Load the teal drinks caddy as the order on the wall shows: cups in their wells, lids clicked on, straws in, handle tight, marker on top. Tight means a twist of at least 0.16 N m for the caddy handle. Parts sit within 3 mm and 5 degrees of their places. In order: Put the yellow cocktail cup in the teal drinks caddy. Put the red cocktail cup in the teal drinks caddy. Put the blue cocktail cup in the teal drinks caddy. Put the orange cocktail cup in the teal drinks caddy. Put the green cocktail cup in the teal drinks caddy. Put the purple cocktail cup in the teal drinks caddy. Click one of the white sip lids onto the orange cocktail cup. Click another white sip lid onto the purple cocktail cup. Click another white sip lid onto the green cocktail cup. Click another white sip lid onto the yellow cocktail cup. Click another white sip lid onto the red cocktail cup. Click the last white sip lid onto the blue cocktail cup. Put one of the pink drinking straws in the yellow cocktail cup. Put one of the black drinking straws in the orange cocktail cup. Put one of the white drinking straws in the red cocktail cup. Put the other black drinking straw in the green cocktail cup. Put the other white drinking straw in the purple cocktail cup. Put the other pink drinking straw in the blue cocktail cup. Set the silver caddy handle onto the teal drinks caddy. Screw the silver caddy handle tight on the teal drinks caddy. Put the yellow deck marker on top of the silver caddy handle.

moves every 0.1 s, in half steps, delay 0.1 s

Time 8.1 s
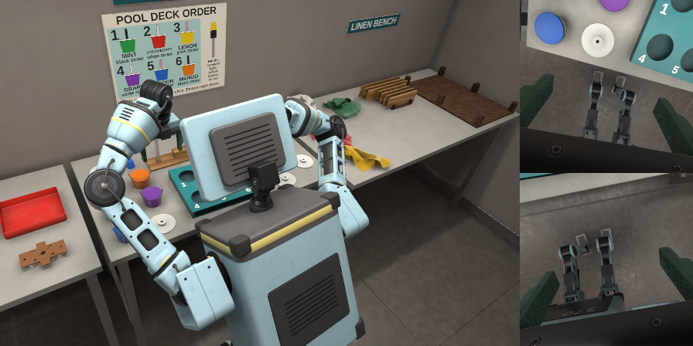C539 R525705503500600500581499559110e579687543 L436689494500600500582500557110e414670430

hold
R500492504e507492496 L497490499e506490494
R502482511e515480491 L492476495500498500500e513474487
R508474533e538474486 L477472481500492500500e506472471
R516472565e561472482 L451478462500484500500e490478452
R521480588e571478478 L429494449500478500500e472494438
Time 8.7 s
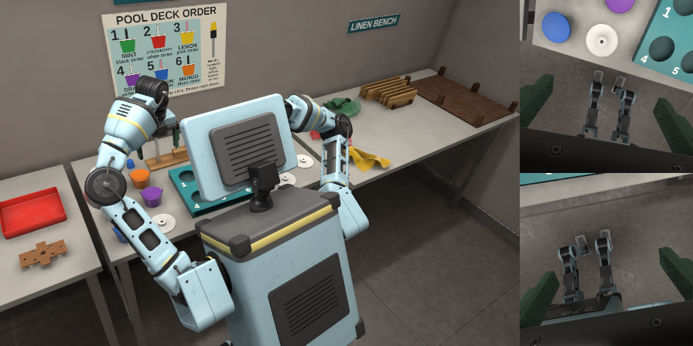C539 R526700508500600500581500559110e583684541 L432684491500600500579500561110e415666427

R523490600e565486480 L421512443500474500500e461512435
R524500605e553494484 L436524452500480500500e464520445
R525504607e541500487 L461526470500488500500
R526508606e530502491 L483516487500494500500
R528512607e521508496
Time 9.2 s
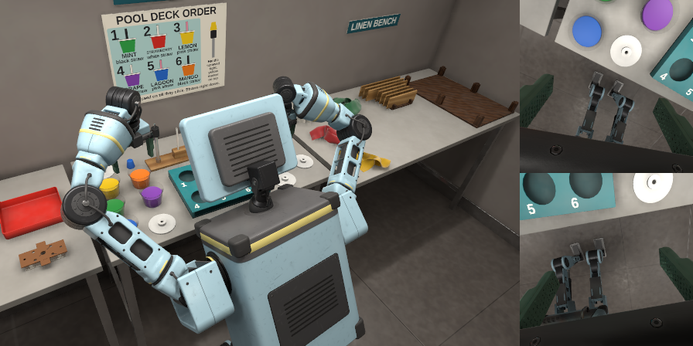C539 R532699535500600499581501559110e599681537 L417688479500600500568499573110e407668412

R524516602e512510500
R522524594 L500502500498500501500
R515528571
R509528541
R504520519
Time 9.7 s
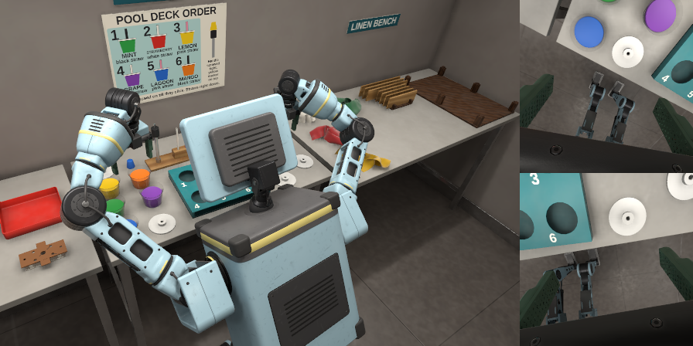C539 R537704559499600499581501559110e603684537 L416689479500600500568500574110e406669411

R500510504502500499500
R498502501
hold
hold
R500494500e499500503 L500494500e497500502
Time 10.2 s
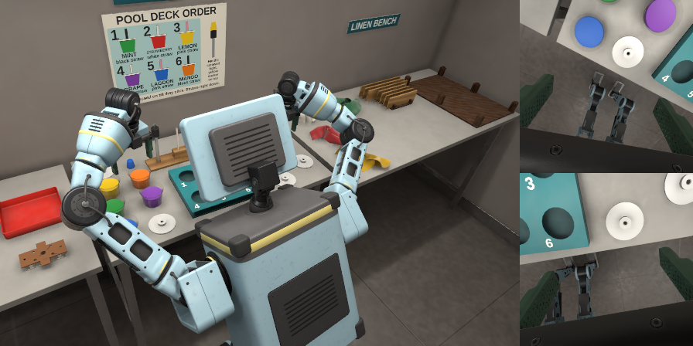C539 R538706560500600500581500559110e603686538 L416689479500600500568500574110e407669411

R501482497e499490503 L502482499e497492502
R501468497e499474498 L502466499503500501500e502474499
R502454499501500502500e498462497 L502454499e508460498
R502444499e497454495 L501442497e512452500
R502448499e497454495 L501450497e510454501
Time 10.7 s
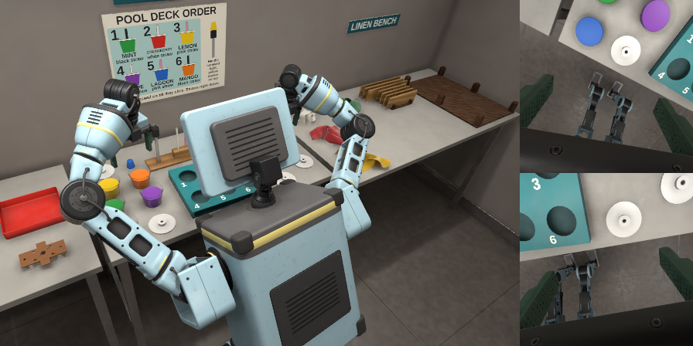C539 R538697560499600500581501559110e602681537 L417680479500600501568500574110e407664412

R500458500502500499500e498458497 L500458500e506460499
R500458500e498458497 L500458500e506458499
R500454500e499454494 L500454500501500502500e508456498
R502460499e500458496 L500460500e506460499
R500462500e500460496 L500460500e506460499
